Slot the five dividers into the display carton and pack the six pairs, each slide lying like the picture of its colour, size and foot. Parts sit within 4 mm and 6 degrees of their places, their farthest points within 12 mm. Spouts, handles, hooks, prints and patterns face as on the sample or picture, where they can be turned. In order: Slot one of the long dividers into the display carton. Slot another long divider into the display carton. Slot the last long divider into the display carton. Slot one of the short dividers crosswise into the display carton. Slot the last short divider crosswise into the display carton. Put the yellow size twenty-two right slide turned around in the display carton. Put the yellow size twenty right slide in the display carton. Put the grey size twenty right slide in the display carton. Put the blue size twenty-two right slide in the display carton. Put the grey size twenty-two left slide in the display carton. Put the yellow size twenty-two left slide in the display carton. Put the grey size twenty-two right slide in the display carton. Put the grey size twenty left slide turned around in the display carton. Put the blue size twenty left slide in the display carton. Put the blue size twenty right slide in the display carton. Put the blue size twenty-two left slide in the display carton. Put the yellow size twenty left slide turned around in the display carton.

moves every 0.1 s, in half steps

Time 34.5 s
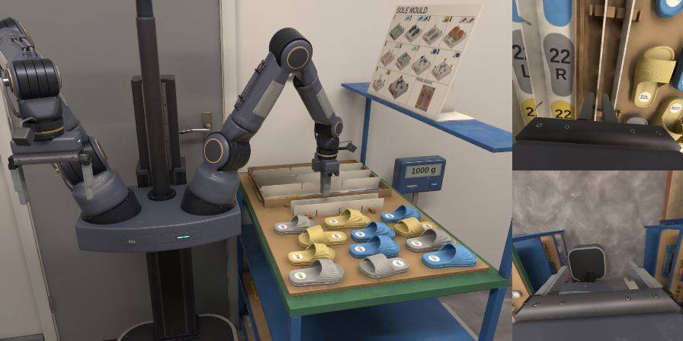C521 R407586432500600500402500482110e362516495 L561643561500600500519500402014e527524526

hold
hold
L501510503
L501520503
L499528502
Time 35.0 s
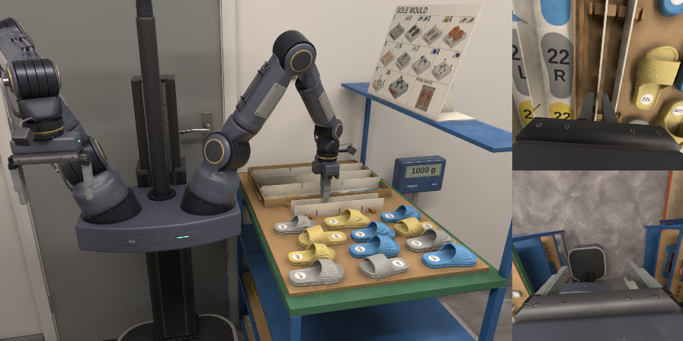C521 R407586432500600500402500482110e362516495 L562646561500600500519500402014e529525525

L497532501
L497530501
L499522502
L499510502
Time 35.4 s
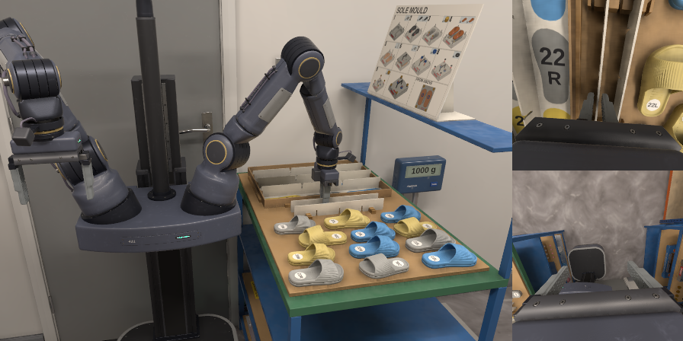C521 R407586432500600500402500482110e362516495 L562652561500600500519500402014e534529524

hold
hold
L497498501499498502486
hold
L499500502500500500500
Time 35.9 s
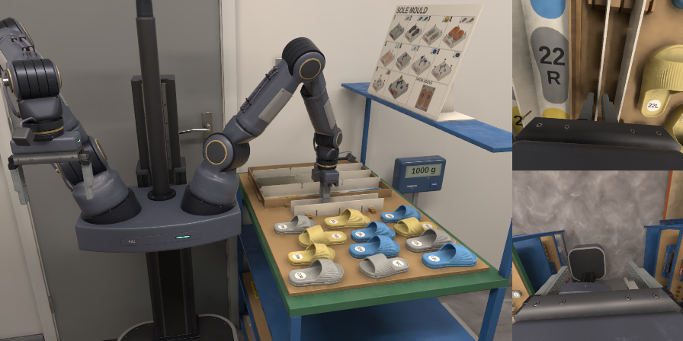C521 R407586432500600500402500482110e362516495 L561652561499600500520500402014e535530524

hold
hold
hold
hold
hold
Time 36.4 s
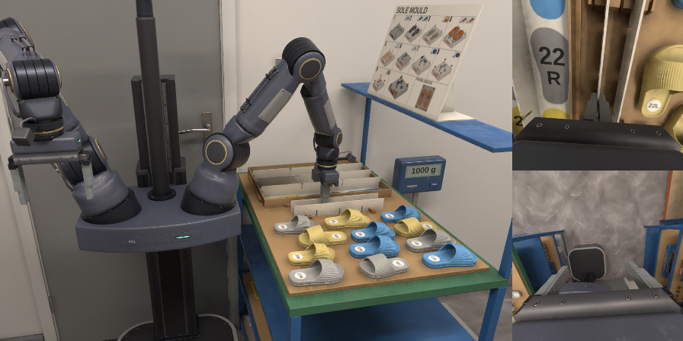C521 R407586432500600500402500482110e362516495 L561652561499600500520500402002e535530524

L499476502498500499504
L501454503e464472501
L504434512e452466505
L510428525500494500500
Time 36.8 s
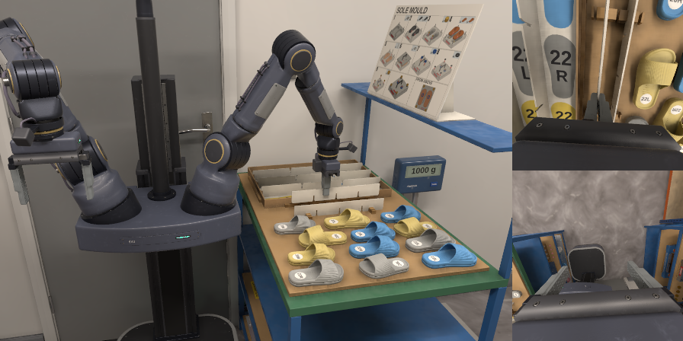C521 R407586432500600500402500482110e362516495 L562641563500600499520499402002e529525525

L521440556500464500500
L533460582500430500500
L538480590500408500500
L536492585500400500500
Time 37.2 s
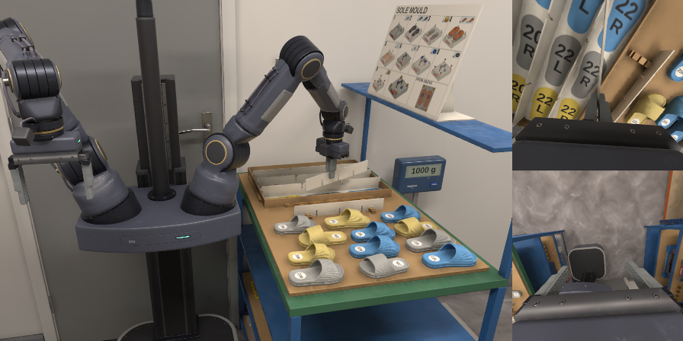C521 R407586432500600500402500482110e362517495 L569634579500600499567500426002e534529525

L533498582500398500500
L533502582501398498500
L537504587501396498500
L539508588500404500500e566582542
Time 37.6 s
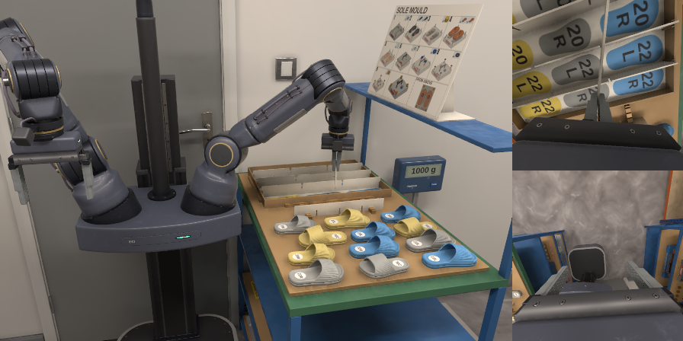C521 R407586432500600500402500482110e362517495 L577635597500600500600500491002e549544528

L532512580500428500500e552574545
L523516562501456498500
L512514534501482498500
L504510517501494498500
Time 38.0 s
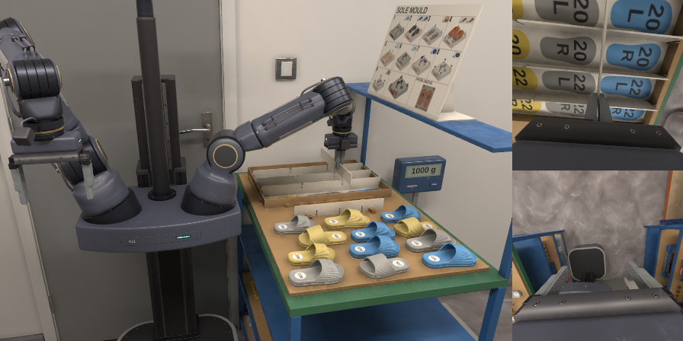C521 R407586432500600500402500482110e362517495 L582638608500600500598500520002e558556537

L501504506
L499500502
hold
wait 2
L498504499500502500500
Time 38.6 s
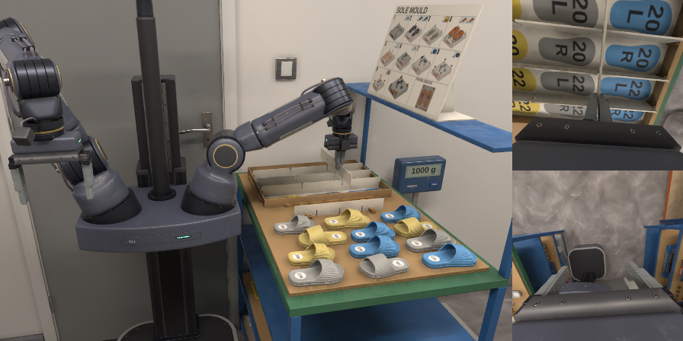C521 R407586432500600500402500482110e362516495 L582638608500600500598500520002e558557537

L497510498
L497516498
L497520501
L496528502
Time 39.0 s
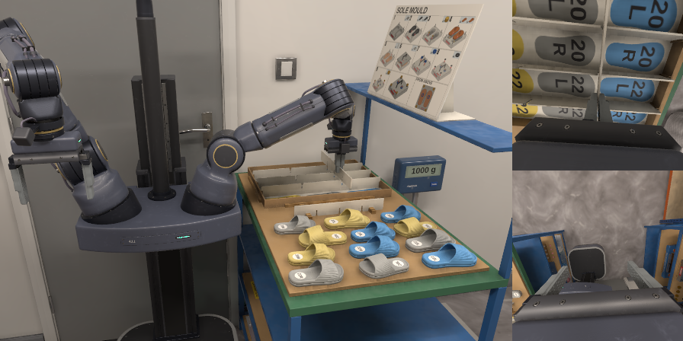C521 R407586432500600500402500482110e362516495 L582642608500600500598500519002e558558537

L497536501
L498542499
L497542501
L497526501
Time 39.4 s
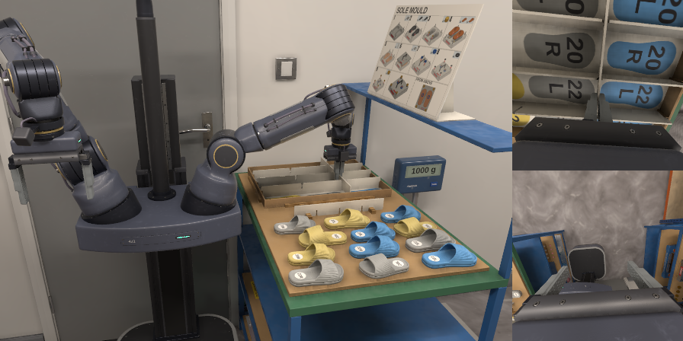C521 R407586432500600500402500482110e362516495 L582650608500600500598500519002e560562539

hold
hold
L499502502500500500510
L499502502500500500509
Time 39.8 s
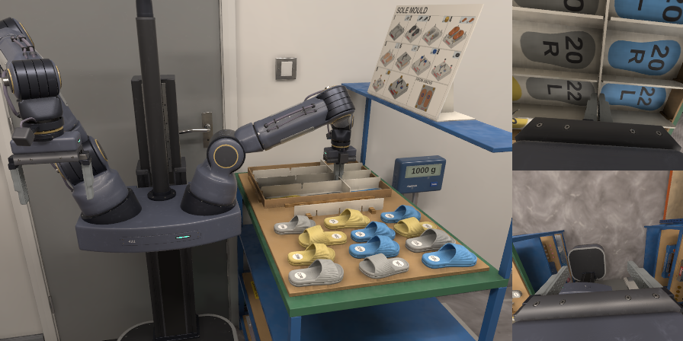C521 R407586432500600500402500482110e362516495 L582651608500600500598500519002e560562539

hold
hold
hold
hold
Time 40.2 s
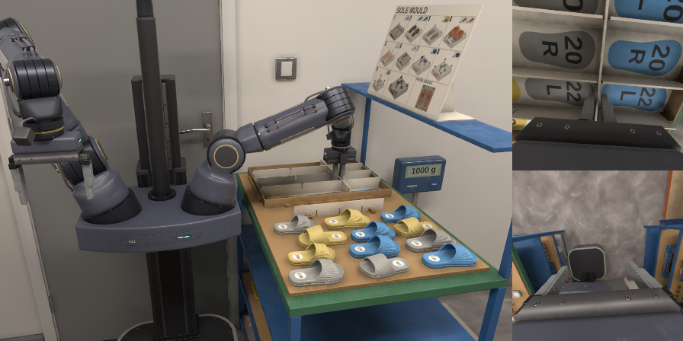C521 R407586432500600500402500482110e362517495 L582651608500600500598500519011e561563539

hold
hold
L498478499
L498458499
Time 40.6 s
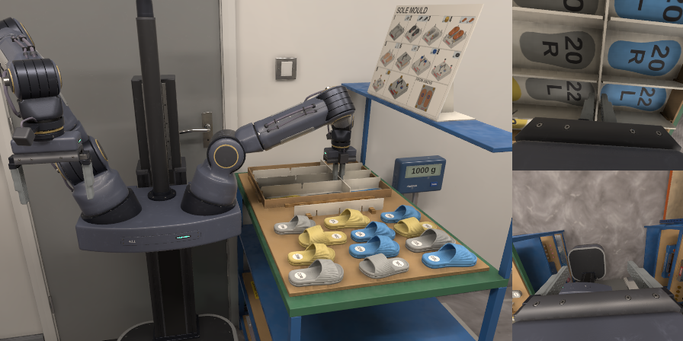C521 R407586432500600500402500482110e362517495 L582650608500600500598500519011e560562539

L497444498e490476486
L493448489500504500503
L485460460500518500500
L476474433500538500500
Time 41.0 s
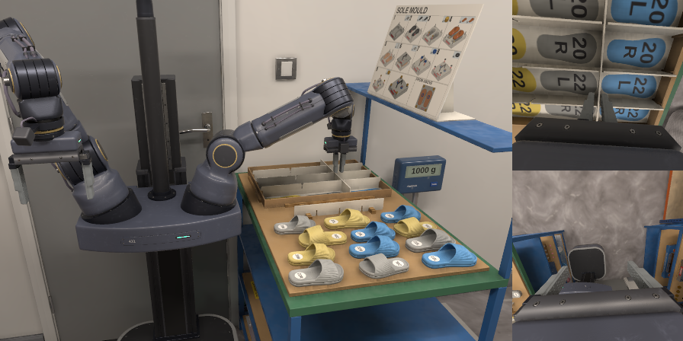C521 R407586432500600500402500482110e362516495 L580640604500600500599500514014e557555534

L468486411500564500500
L466494405500582500500
L466500400499594502500
L467500406501598503500e436434467
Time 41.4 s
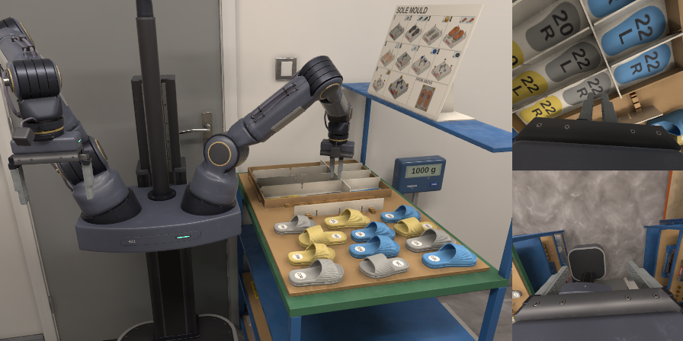C521 R407586432500600500402500482110e362516495 L574638584500600500591500459014e545539524

L468500409502598501500e431438478
L467500406500596500500e427438492
L466502405499588502500e426444501
L466506408499576502500e434454508
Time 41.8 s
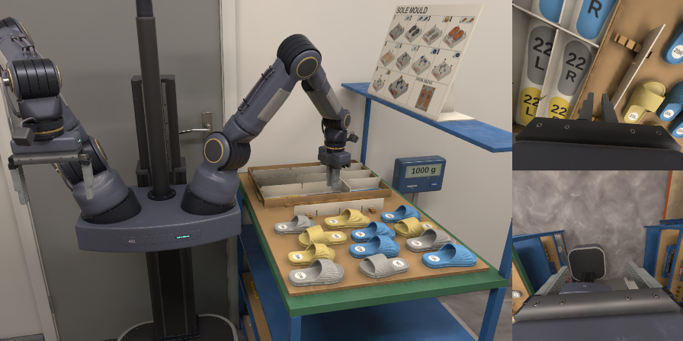C521 R407586432500600500402500482110e362516495 L567639564500600500544500410014e530526521

L474512425500552500500e456472505
L483516449500528500500e481488497
L489514472e499500494
L495512490e506504494
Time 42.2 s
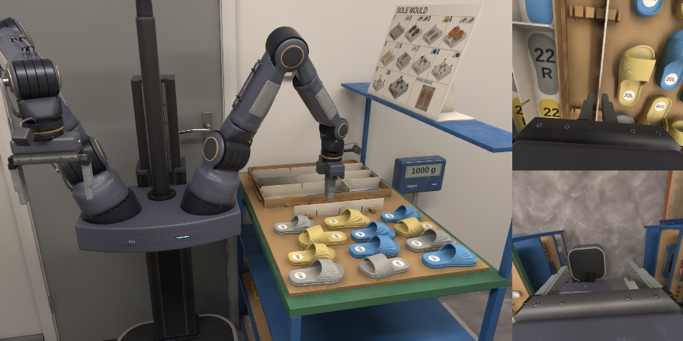C521 R407586432500600500402500482110e362516495 L563642552500600501519501402014e524523521

Le507504497
L499502502
hold
hold
hold
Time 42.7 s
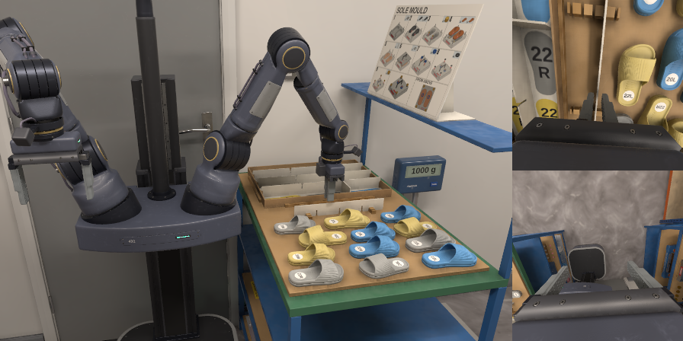C521 R407586432500600500402500482110e362516495 L563643551500600501519501402014e525523521

L499508502498500499500
L499520502
L499530502
L497534501
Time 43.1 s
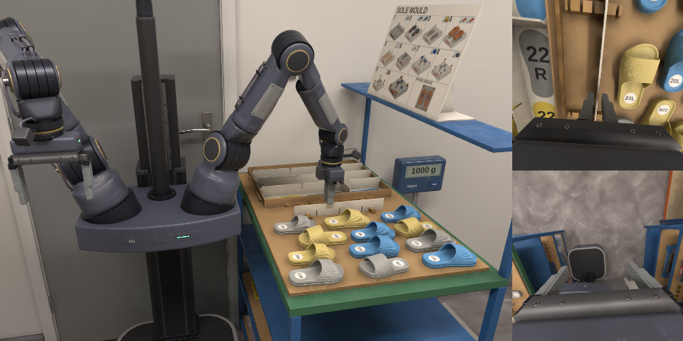C521 R407586432500600500402500482110e362516495 L563647551500600500519500402014e528525520

L497530501
L499522502
L499510502
L499502502
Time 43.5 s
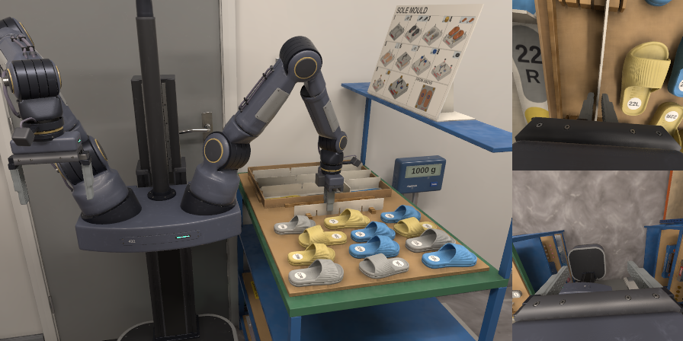C521 R407586432500600500402500482110e362516495 L563652552500600500519500402014e533529519

hold
L499498502499500502486
hold
hold
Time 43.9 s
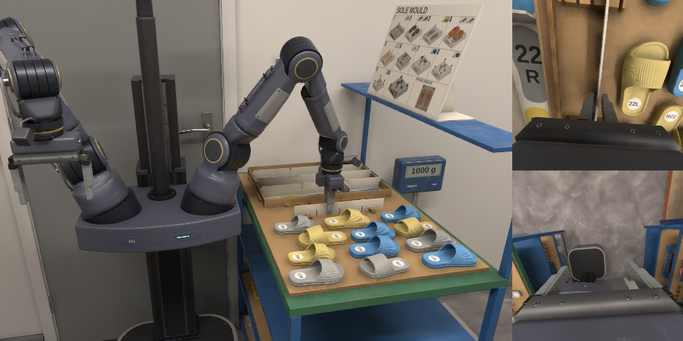C521 R407586432500600500402500482110e362516495 L563652552499600500519500402012e533529519

hold
hold
hold
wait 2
L499478502499500497504
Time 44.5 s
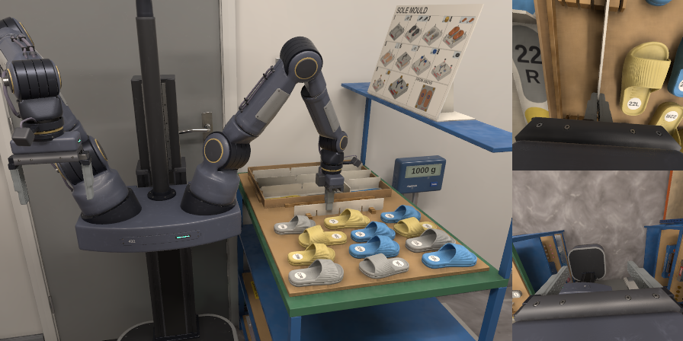C521 R407586432500600500402500482110e362516495 L563651552499600500519500402002e533529519

L499452502
L494430510
L488420526500494500500e431456534
L475438558499464502500e451472533
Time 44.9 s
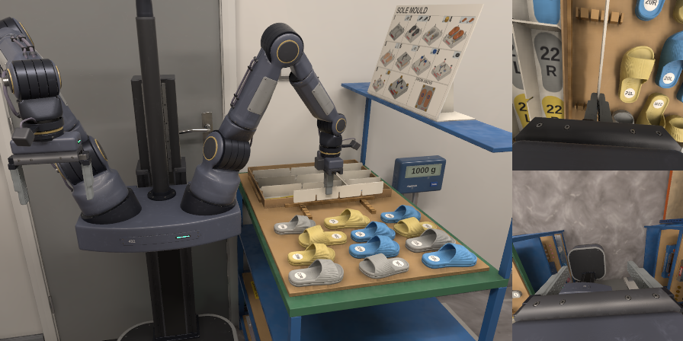C521 R407586432500600500402500482110e362516495 L562637555501600499523499403002e521520525

L463464588499428502500
L461484599500406500500
L463494595502398501500
L465500589502396501500
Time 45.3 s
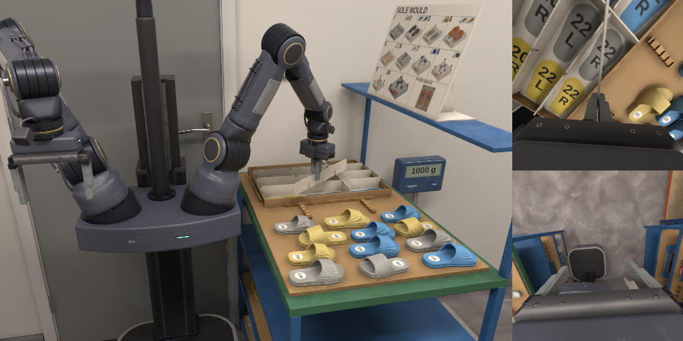C521 R407586432500600500402500482110e362517495 L554634575500600500580499440002e522521527

L464502591500394500500
L463502592500400500500e577550509
L461504596500406500500e580560523
L465512585500430500500
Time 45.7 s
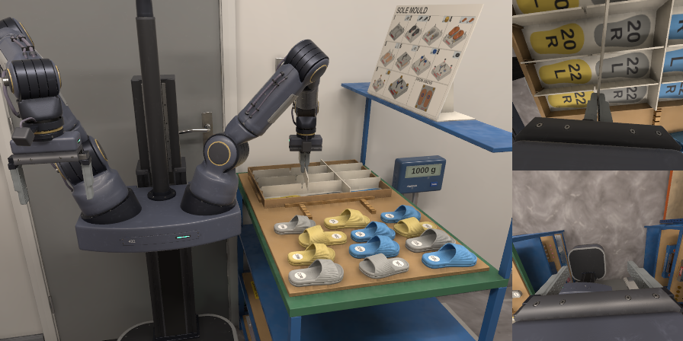C521 R407586432500600500402500482110e362516495 L547635594501600499600500507002e538531528

L474518564501460498500
L485516535503482499500
L490512515
hold
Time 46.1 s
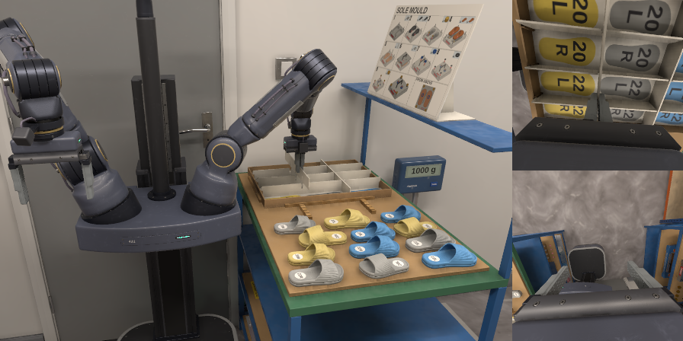C521 R407586432500600500402500482110e362517495 L544638601501600500598499520002e545538534

L497502501
hold
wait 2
L500504500499500502500
L500510500
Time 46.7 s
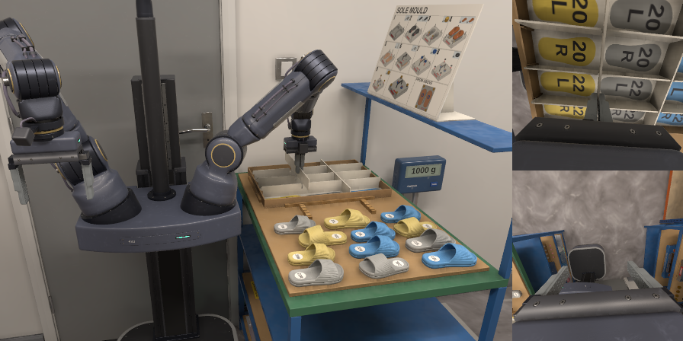C521 R407586432500600500402500482110e362517495 L544639600500600500598500519002e545538534

L500518500497500501500
L497522501
L499528502
L497534501
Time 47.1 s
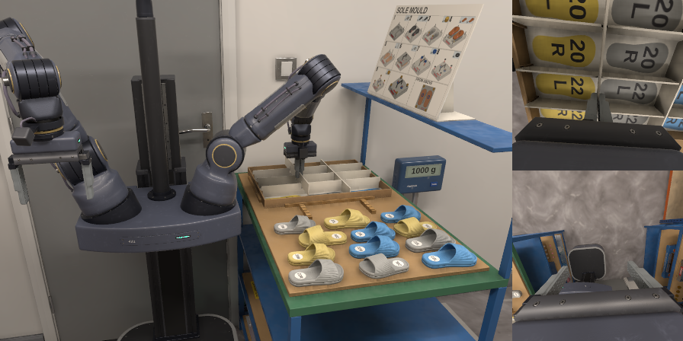C521 R407586432500600500402500482110e362517495 L544644601500600499598500519002e548542536

L498540499
L498540499
L498528499
L499510502500500500500
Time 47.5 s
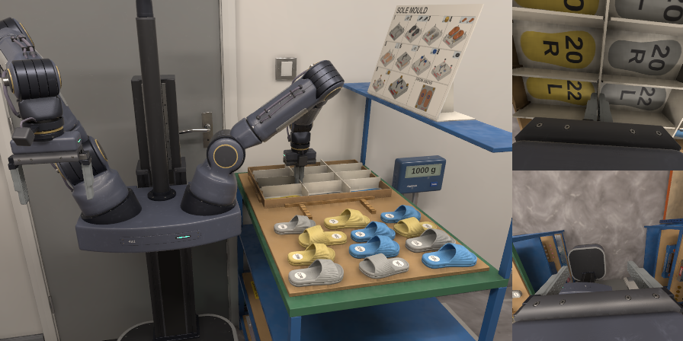C521 R407586432500600500402500482110e362517495 L544651600500600498598500519002e551546539

hold
hold
L499502502502500501510
L499502502502500501509
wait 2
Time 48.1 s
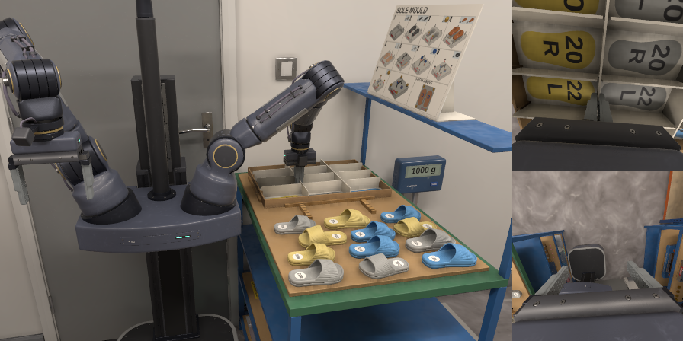C521 R407586432500600500402500482110e362517495 L544651600500600499598501519006e551546539

hold
hold
hold
hold
L500480500
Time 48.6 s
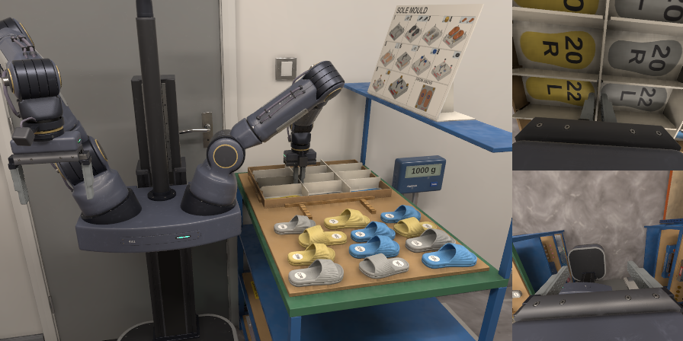C521 R407586432500600500402500482110e362517495 L544651600499600499598501519011e551546538

L499460497500500500540
L499446487500500500540
L498444473500506500540e463454465
L500456441500532500540e443442455
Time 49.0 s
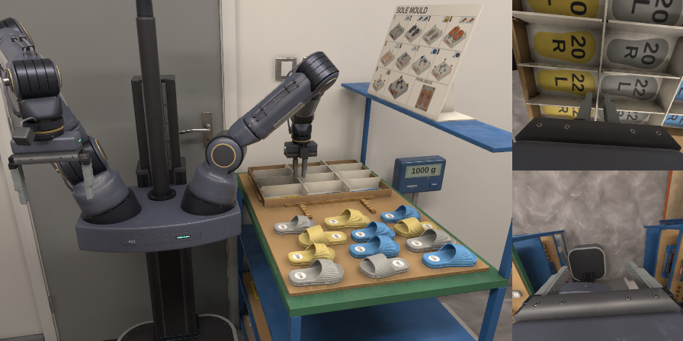C521 R407586432500600500402500482110e362516495 L544641597500600500598501518027e545538533

L501472413500558500527e418428453
L499486412500570500500e413432469
L500492422500574500500e413440495
L500496429500578500500e419450505
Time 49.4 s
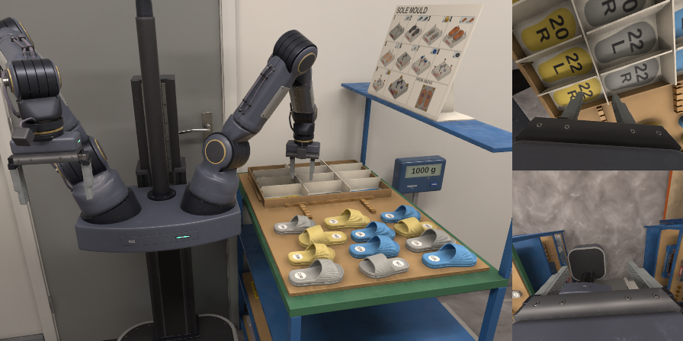C521 R407586432500600500402500482110e362516495 L544637580499600500596501471054e527524527

L501498432497580501500e448474486
L501500432499580502500e476494456
L503500428500586500500e475496449
L502500426500592500500
